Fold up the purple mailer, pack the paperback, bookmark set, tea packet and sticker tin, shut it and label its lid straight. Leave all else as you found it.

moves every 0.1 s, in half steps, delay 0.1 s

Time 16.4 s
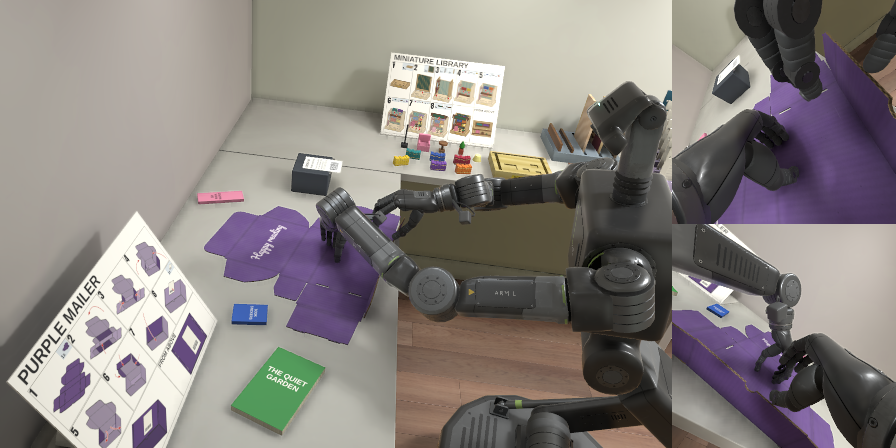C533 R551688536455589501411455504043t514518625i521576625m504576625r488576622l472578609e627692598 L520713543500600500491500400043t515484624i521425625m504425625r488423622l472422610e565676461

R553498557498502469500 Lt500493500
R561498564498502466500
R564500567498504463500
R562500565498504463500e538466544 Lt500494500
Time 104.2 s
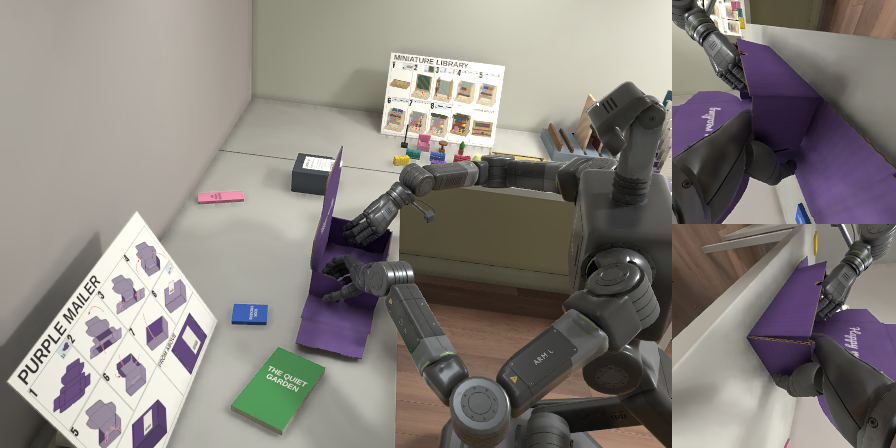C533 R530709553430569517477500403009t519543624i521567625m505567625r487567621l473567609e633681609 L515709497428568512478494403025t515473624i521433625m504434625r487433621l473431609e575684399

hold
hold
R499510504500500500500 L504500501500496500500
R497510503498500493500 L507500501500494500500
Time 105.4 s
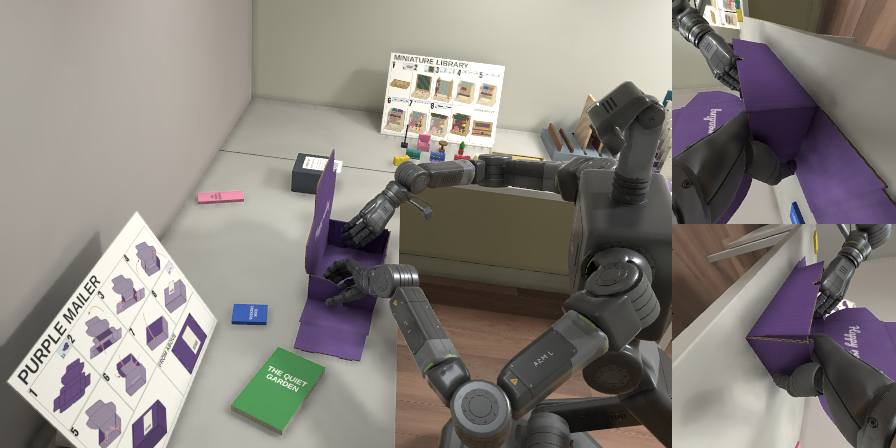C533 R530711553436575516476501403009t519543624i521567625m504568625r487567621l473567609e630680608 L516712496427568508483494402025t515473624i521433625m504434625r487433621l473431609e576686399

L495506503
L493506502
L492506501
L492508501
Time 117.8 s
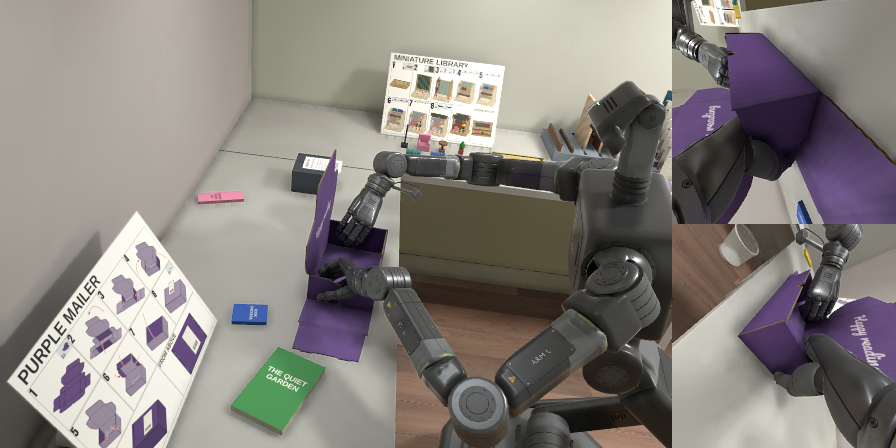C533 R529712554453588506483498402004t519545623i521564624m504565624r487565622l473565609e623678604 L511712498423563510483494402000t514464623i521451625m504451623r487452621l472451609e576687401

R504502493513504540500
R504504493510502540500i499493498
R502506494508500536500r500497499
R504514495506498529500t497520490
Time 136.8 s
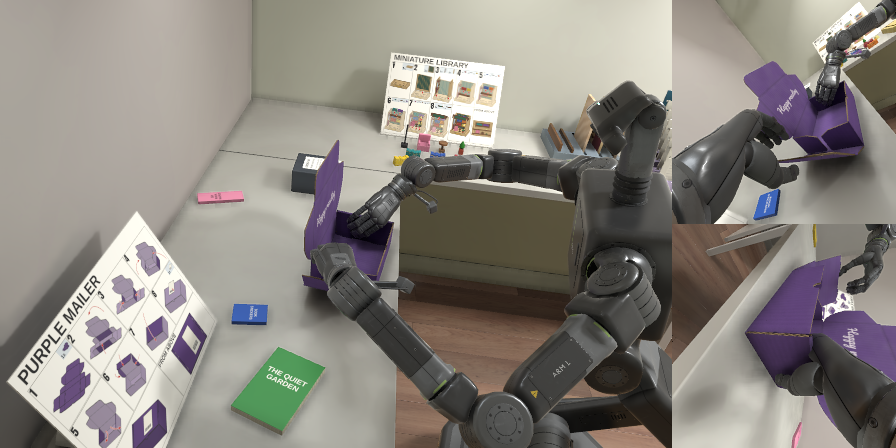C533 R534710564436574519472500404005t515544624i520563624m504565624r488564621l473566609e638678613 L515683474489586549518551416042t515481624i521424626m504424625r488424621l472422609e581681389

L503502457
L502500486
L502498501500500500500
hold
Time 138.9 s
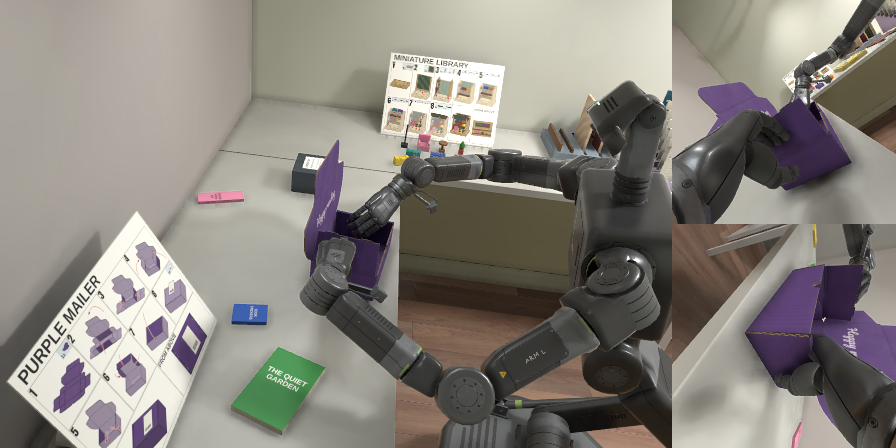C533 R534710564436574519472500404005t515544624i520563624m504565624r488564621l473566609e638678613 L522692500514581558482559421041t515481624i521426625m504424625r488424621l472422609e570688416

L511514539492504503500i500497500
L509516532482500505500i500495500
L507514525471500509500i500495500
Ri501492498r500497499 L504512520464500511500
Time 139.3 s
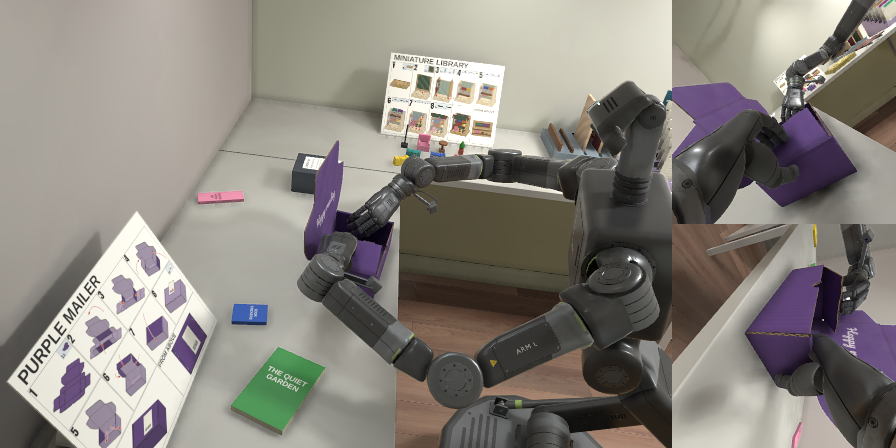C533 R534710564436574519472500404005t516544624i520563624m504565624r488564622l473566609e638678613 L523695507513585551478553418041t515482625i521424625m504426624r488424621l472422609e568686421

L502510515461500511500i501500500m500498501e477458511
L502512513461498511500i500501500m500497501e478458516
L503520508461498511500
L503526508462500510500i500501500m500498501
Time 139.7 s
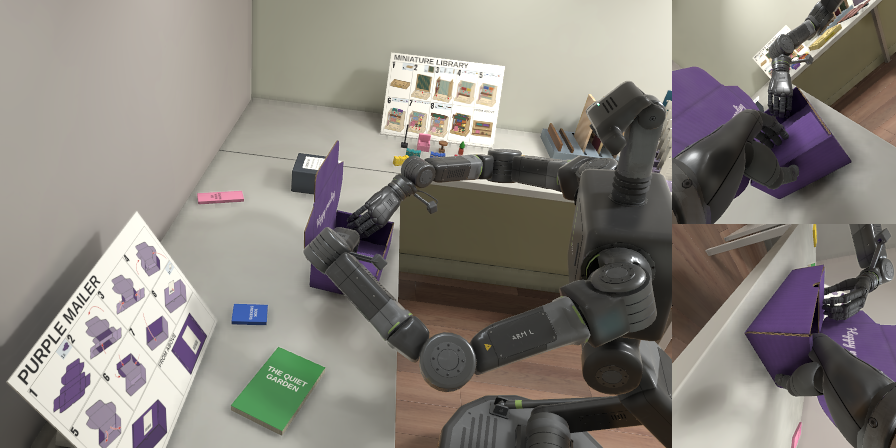C533 R534710564436574519472500404005t516544624i522563624m504565624r487564622l473566609e638678613 L523698509507596526475527407043t515482625i521423625m504424625r488424621l472422609e564678424

L503534505462500510500
L502534501465500509500
L500536497479500506500
L501536496m500501500
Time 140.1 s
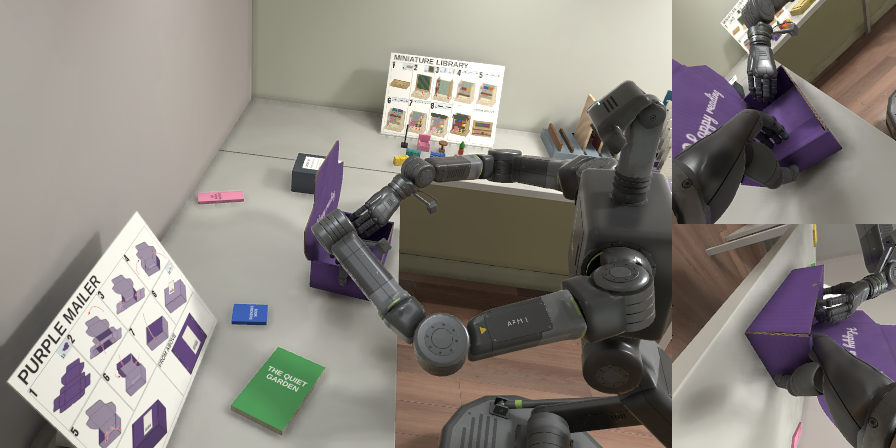C533 R534710564436574519472500404005t516544624i522563624m504565624r487564622l473566609e638678613 L523705509500600502474502403043t515482625i521424625m504422626r488424621l472422609e562675429

Rt501515494 L500524494
L501508496m500502500
Li499501500
hold
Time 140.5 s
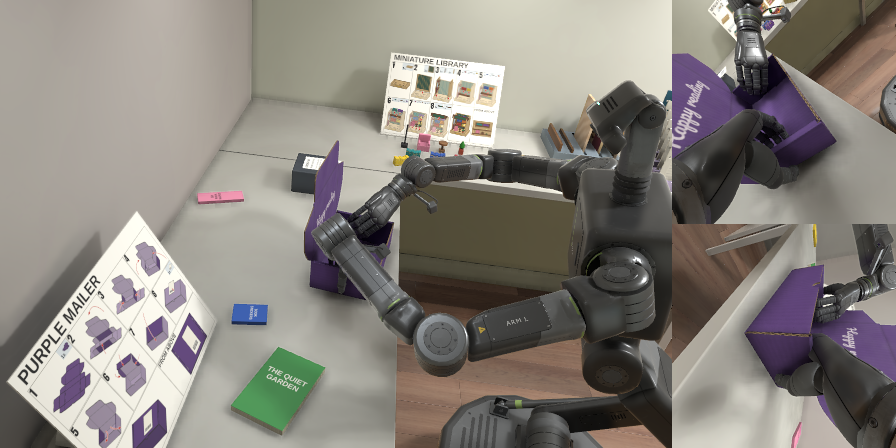C533 R534710564436574519472500404005t516544624i522563624m504565624r487564622l473566609e638678613 L523709508500600501474501403043t515482625i521424625m504423626r488424621l472422609e562677428

Lm500502500
L498502499500500503500t500495500i500500501m500501500r500505500l500506500
L494504498501500508500i500499500
L493508496502500513500t500495500r500505500l500506500
L493508496502500513500t500496500r500499500l500505500
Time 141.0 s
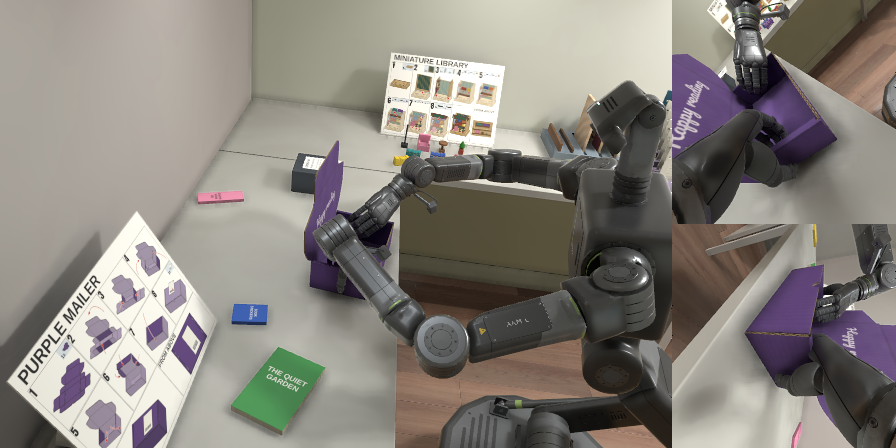C533 R534710564436574519472500404005t516544624i522563624m504565624r487564622l473566609e638678613 L522710508495600501474500403039t515477625i521423625m504423626r488427622l472428609e563677427

L493510496502498513500t500496500l500505500
L491510498504498514500t500496500l500505500
L494508498505500510500t500496500l500505500
L498502496506500508500t500496500l500499500
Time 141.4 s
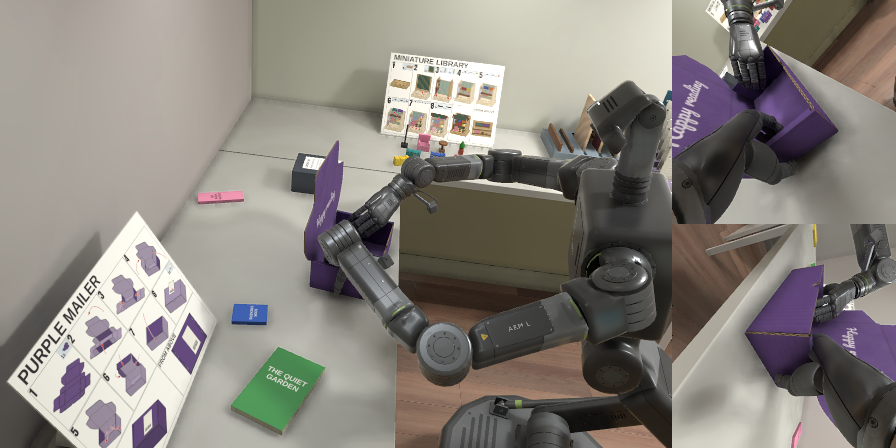C533 R534710564436574519472500404005t516544624i522563624m504565624r487564622l473566609e638678613 L520712508487599504475500403034t516472625i521422625m504423626r488426622l473433609e564679424

L500500494506500505500t499496500l500499500
L501498493506500505500t499496500
L500498494507500504500t500496500
L500498494507502504500t500496499
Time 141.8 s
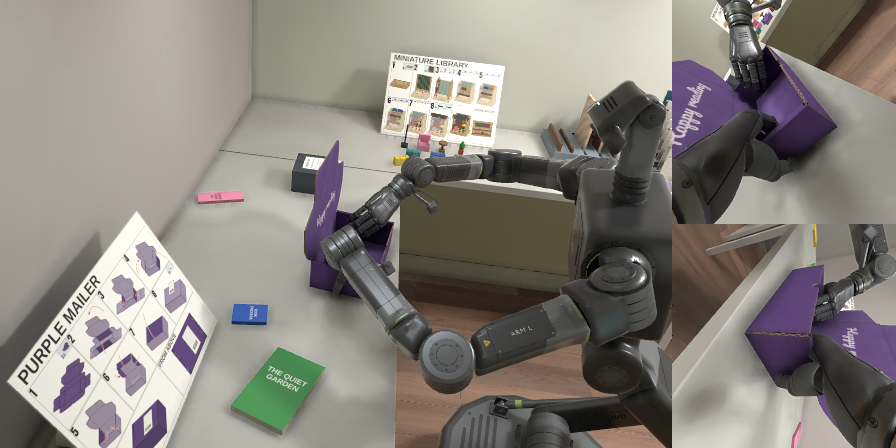C533 R534710564436574519472500404005t516544624i522563624m504565624r487564622l473566609e638678613 L520712507483598508474504403030t515468625i521422625m504423626r488425622l473431609e565681421

L500498494505502504500t500496499l499500500
L501496493506500505500t501491497i500505500m500504499r500501500l500496500
L501498493506500505500t502482493i500512498m500508497r500503499
L501498493507500504500t503474489i500517497m500511497r500505499l500498500
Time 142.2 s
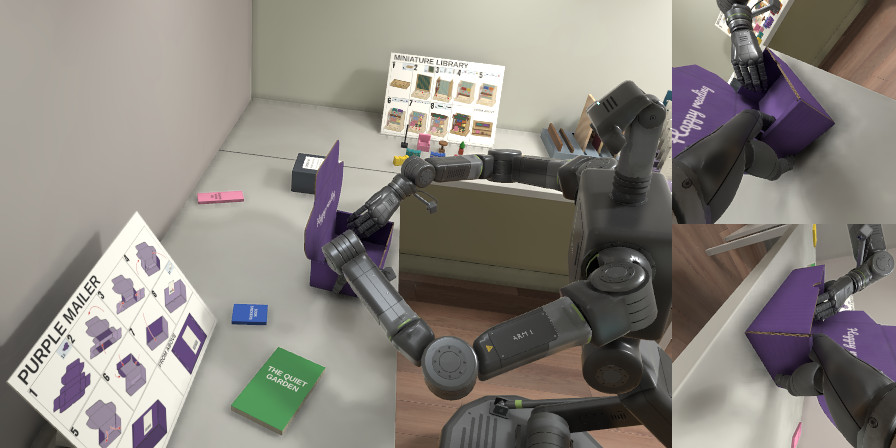C533 R534710564435574518472499404005t516544624i522563624m504565624r487564622l473566609e638678613 L520712506480597512473507404026t515464623i521422625m504423626r488425622l473428609e566682419

Lt502476490l500499500
L501498496t502478490r500505499
L500498497502500501500t502479491
hold
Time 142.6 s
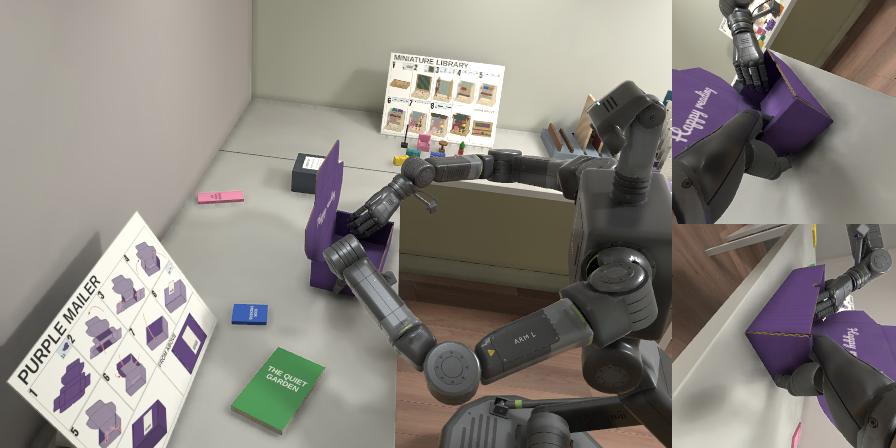C533 R534710564435574518472499404005t516544624i522563624m504565624r487564622l473566609e638678613 L520712506479597515473509404023t515462623i521423625m504424625r488426621l473427609e567683418

Ri499491497 Ll500501500
hold
hold
L501496496507500498500
L500496494513502498500
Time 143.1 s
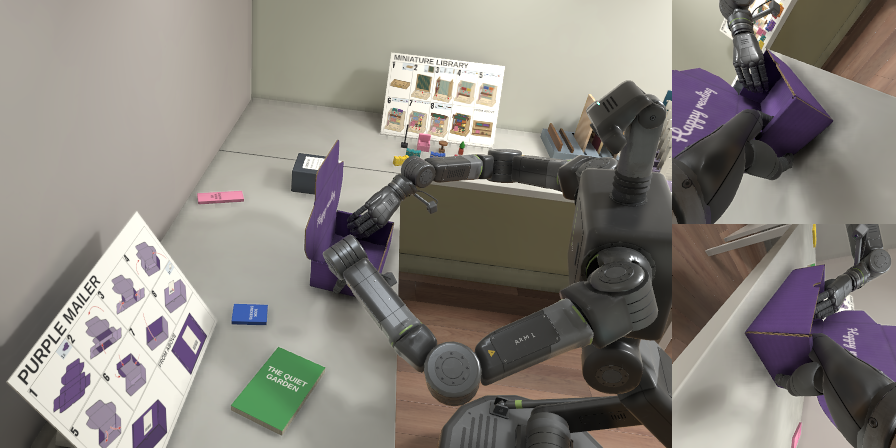C533 R534710564436574518472499404005t516544624i521563624m504565624r487564622l473566609e638678613 L520712506480596516472510404023t515462623i521424625m504424625r488426621l473428609e567683418

L500498494510502498500
L500496497
L501496498503500500500
hold
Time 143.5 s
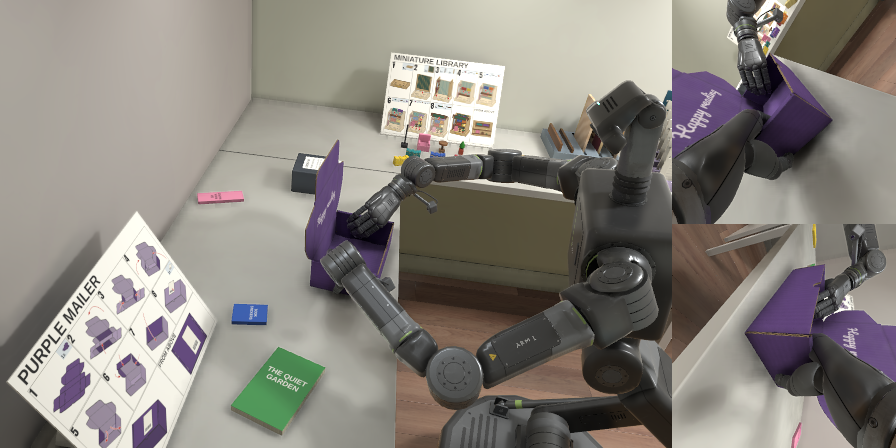C533 R534710564435574518472499404005t516544624i521563624m504565624r487564622l473566609e638678613 L520712506481596521471515405022t515461623i521424625m504424626r488426621l473428609e568685417

L501496498
hold
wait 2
L502494504487496499500t501486495i499512498e487480512
L502492510473494498500t500490497i500510499m500508498
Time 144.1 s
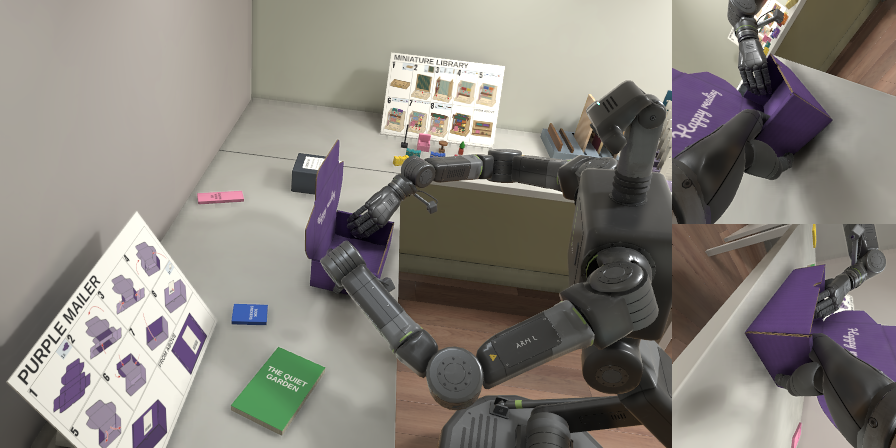C533 R534710564435574518472499404005t516544624i521563624m504565624r487564622l473566609e638678613 L520712506481596520471514405022t515461623i521424625m504424626r488426621l473428609e567684417

L504490514466494497500t500492498i500508499m500506498r500504499l500499500
L505494515464492498500t500492497i500506499m500504499
L505494515464492498500i500504499m500502499r500501500
L504494514467494498500t500490497i500502500m500501500r500500501
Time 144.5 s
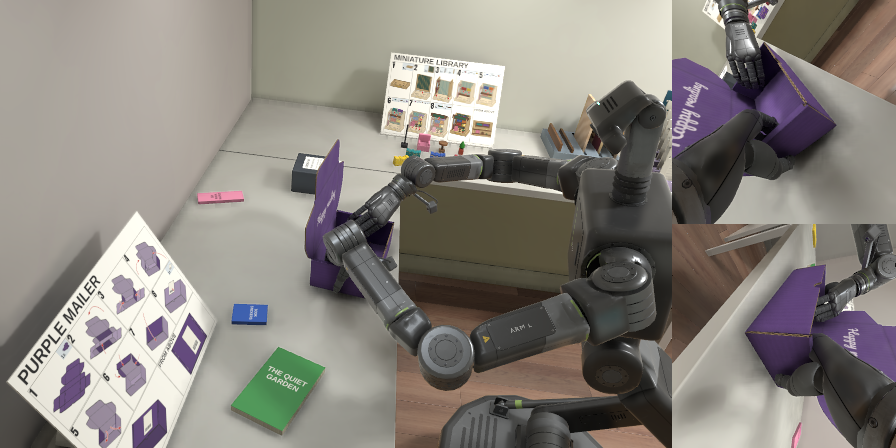C533 R534710564435574518472499404005t516544624i521563624m504565624r487564622l473566609e638678613 L520711507482598496477492403024t515467624i521427625m504427624r488429620l473427609e562676426

L504494511477496499500t500490497m500500501r500499501
Li500501500
Lt501489497i500499500r500501500
hold
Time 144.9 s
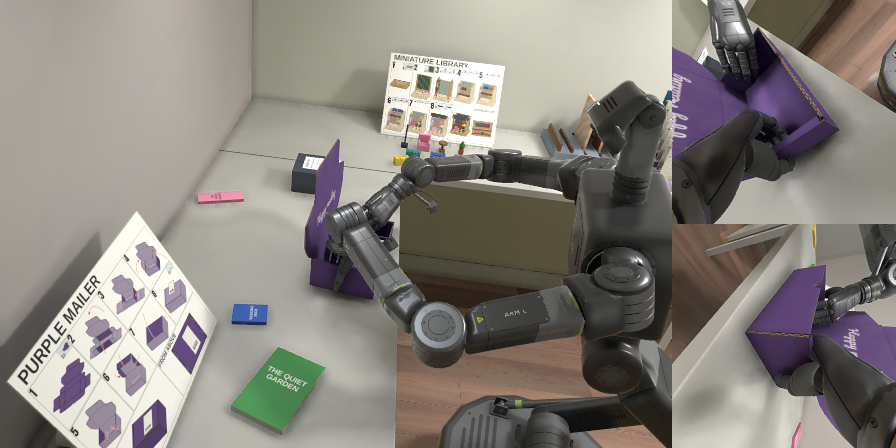C533 R534710564435574518472499404005t516544624i521563624m504564624r487564621l473566609e638678613 L520711508484597483479479404026t514468625i521427625m504427625r488429621l473427609e561673431

hold
Lt502481494i500503500r500502500
Lt503472489i500508499m500504499r500503500l499501500
Lt503470487i500510498m500505498
Lt503469487i500511498m500507498r500504499
L505498504507502498500l500502500
L504498501513502498500
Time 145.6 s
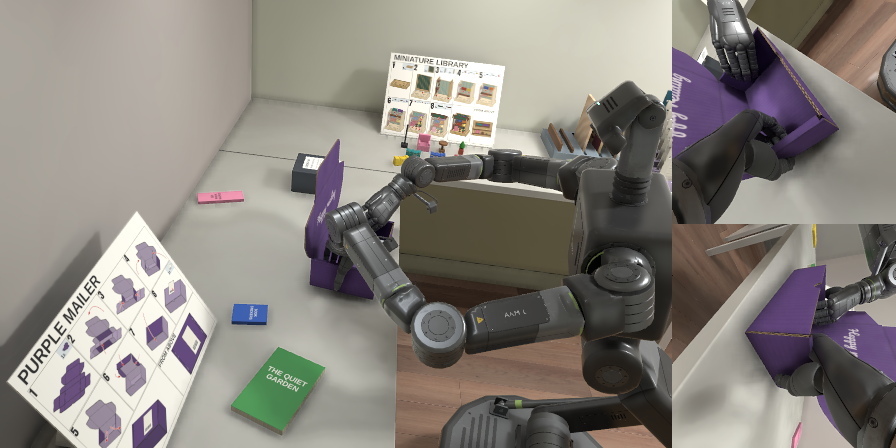C533 R534710564435574518472499404005t516544624i521563624m504564624r487564621l473566609e638678613 L520710508484597484479481404024t515467625i521428625m504428625r488430621l472428609e561673430

L503496500517502496500
L503494500517502496500
L504494501518504495500r500504499
L504494501520504496500t504473488i499511497
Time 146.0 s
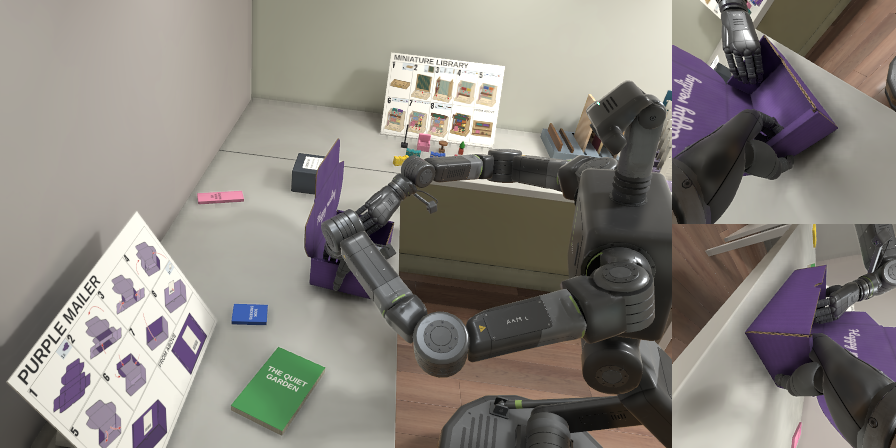C533 R534710564435574518472499404005t516544624i521563624m504564624r487564621l473566609e638678613 L520710507486599495477492403020t514464624i521429625m504428625r487430622l472430609e562676427

L504496501520502496500r500505499
L504494501520502496500
L504496501518504495500i500510498
L504494501520504496500t504475489r501506499
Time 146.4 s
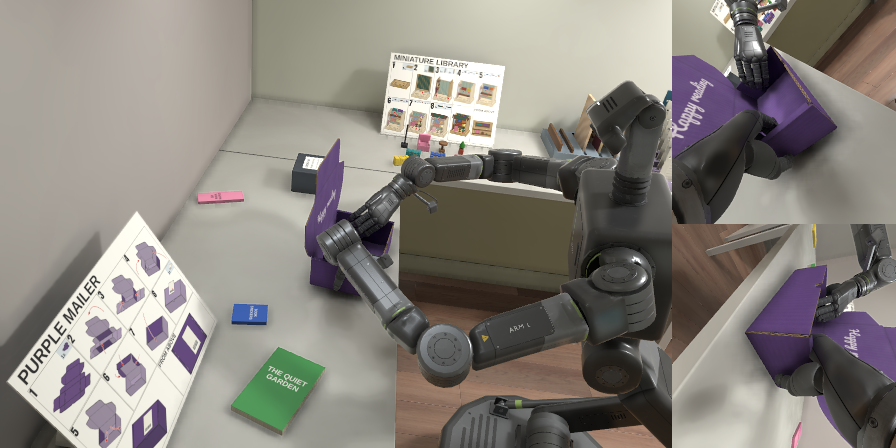C533 R534710564435574518472499404005t516544624i521563624m504564624r487564621l473566609e638678613 L520710507489599507475504403019t514463623i520429624m504429625r487430622l472430609e564679424

L504494501520502496500
L503494500518502497500m501505499r501506498
L503496503513502498500
Lt503477490r500507498
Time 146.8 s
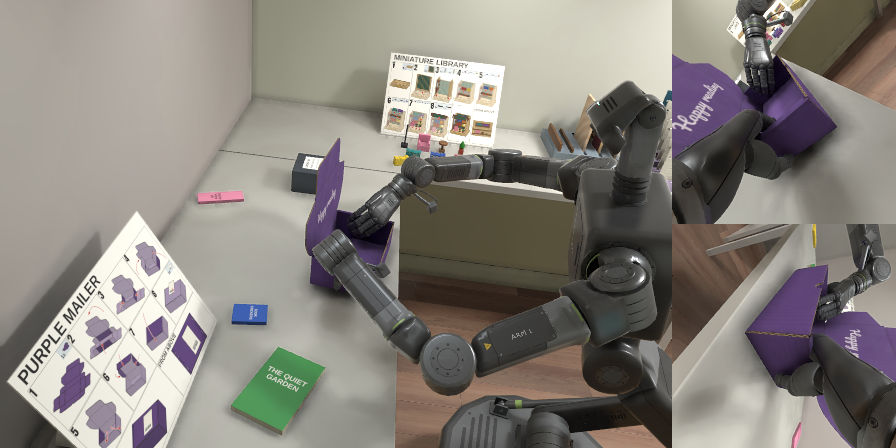C533 R534710564435574518472499404005t516544624i521563624m504564624r487564621l473566609e638678613 L520710506492598517474514404018t515462623i520429625m504429625r488430622l472430609e565682421

hold
hold
L503494503504500498500
L503494503505500497500t504477490i500510497
L503496500504500495500r501507498
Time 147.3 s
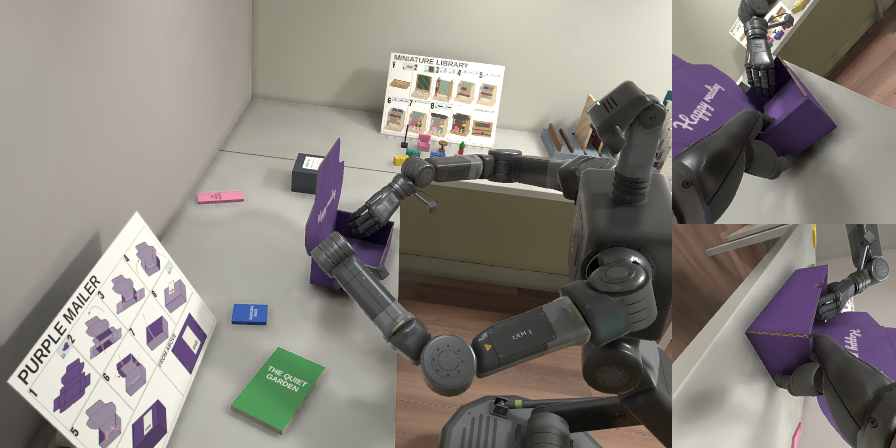C533 R534710564435574518472499404005t516544624i521563624m504564624r487564621l473566609e638678613 L520709506493598517474515405017t514462623i521429625m504429625r487430622l472430609e565682421

L503496500504500495500
L501494498505500494500
L500496497
L501496496504500495500t503478491m500506498
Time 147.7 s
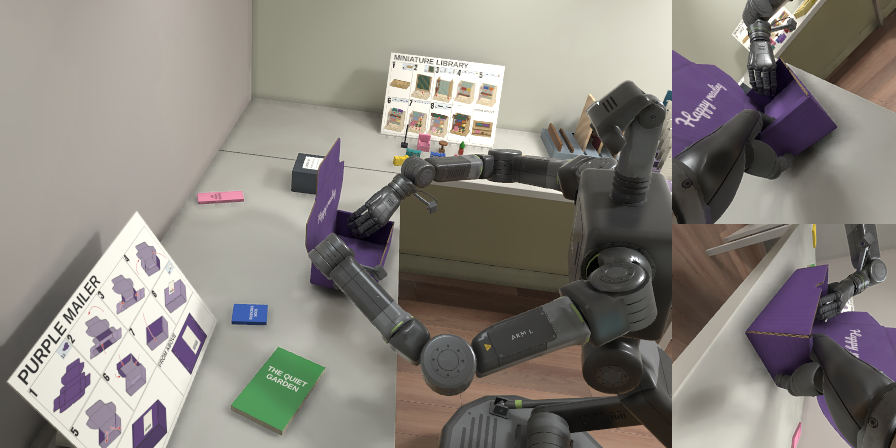C533 R534710564435574518472499404005t516544624i521563624m504564624r487564621l473566609e638678613 L520709506496598519474518405017t515461623i521429625m504429625r488430622l473429609e565682422

L501496496504500495500t503479491l500501500
L500496494504500495500i499511497
L500498494504500495500
hold
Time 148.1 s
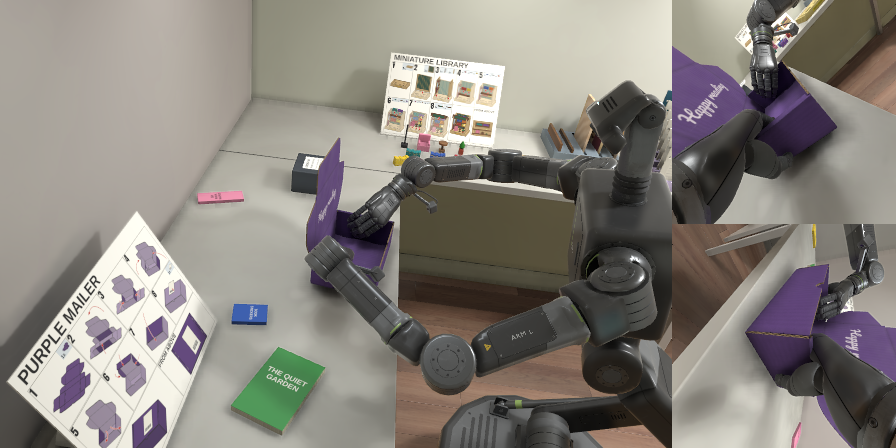C533 R534710564435574518472499404005t516544624i521563624m504564624r487564621l473566609e638678613 L520709506499598521474520406016t515460623i520429625m504429625r488429622l473429609e565682422

hold
hold
L504500501486498498500t503486494i500508498m500504498
L509502505472498499500t502490497i500506499m500503499r500507498e483470520
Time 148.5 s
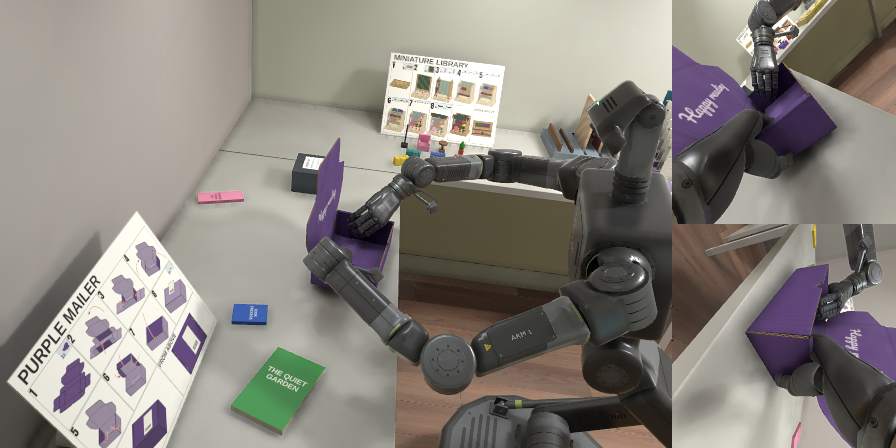C533 R534710564435574518472499404005t516544624i521563624m504564624r487564621l473566609e638678613 L520709506500598521474520406016t515460623i520429625m504429625r488429622l473429609e565682423

L511504509465498501500t502492497i500505499r500506498
L513506509463498502500t502492498i500503500m500501500r500504499l500499500
L515506510462498501500t502492497i500501500
L513506509465498501500t501490497r500501500l500501500
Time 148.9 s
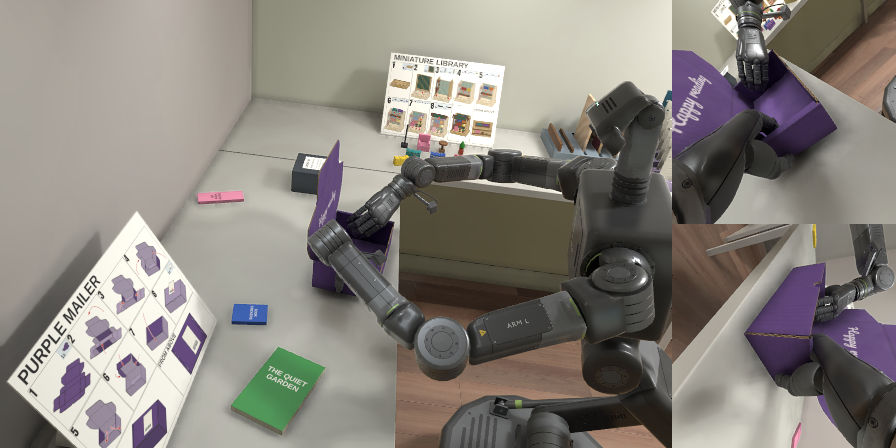C533 R534710564435574518472499404005t515544624i521563624m504564624r487564622l473566609e638679613 L522711506499600496475496403019t515464624i520430625m504430625r487432620l473429609e561675429

L509504508477500501500l500501500
Lt501490497
hold
L504500501
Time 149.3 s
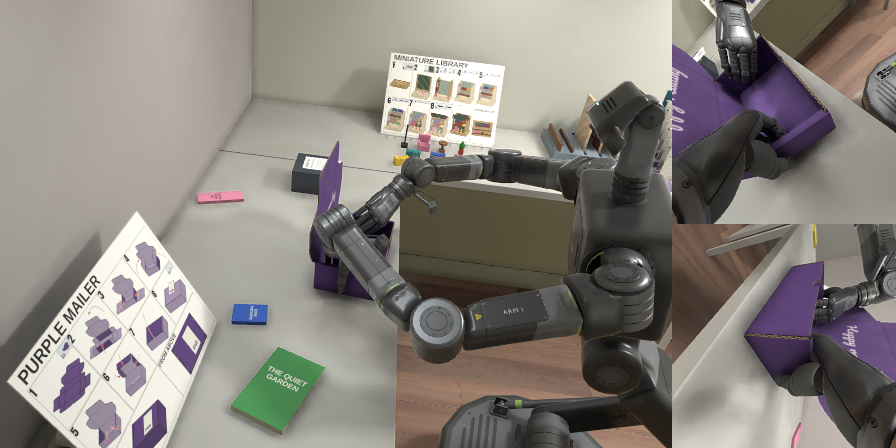C533 R534710564435574518472500404005t515544624i521563624m504565624r487565622l473566609e638679613 L522711507498598482475483405020t514465624i520430625m504430625r487433620l473430609e560673433

hold
R502506501t502523490i499488496m501496499r501495498l500499500 Lt503482494i500504499m500501500l500501500
R502508501t503524489i499487495 Lt504473489i500509498m500504499r501502500
R502510501 L503500500501500498500t504471488i500510498m500505499
Rm500496498 L503500497503500497500i500511498r500503499l500501500
Rt503524488r500496499l500499500 L501500496504500498500
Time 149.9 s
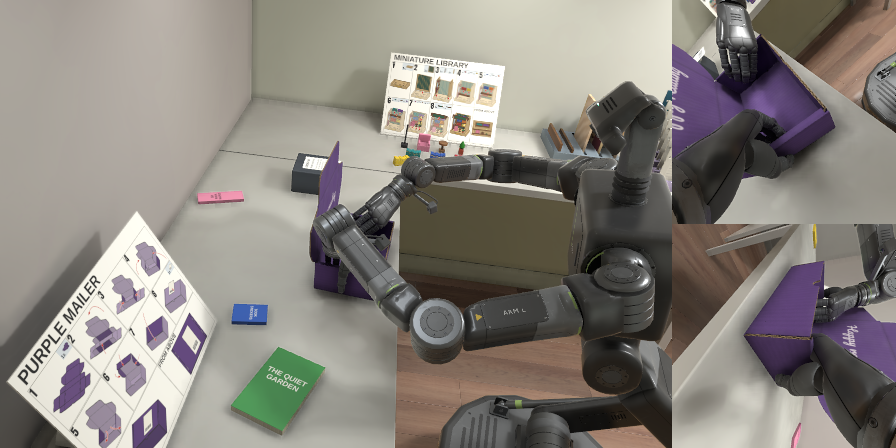C533 R534711564435574518472499404004t515544624i521562624m505564624r488564621l473565609e638679613 L522711506499599483475484404018t515463624i520430625m504430625r488432621l473431609e560673433

L501500493504500498500m500506499l500501500
L501500493507500498500t504474488i500512497
L499500492508500497500m500507498
L499500492510498498500
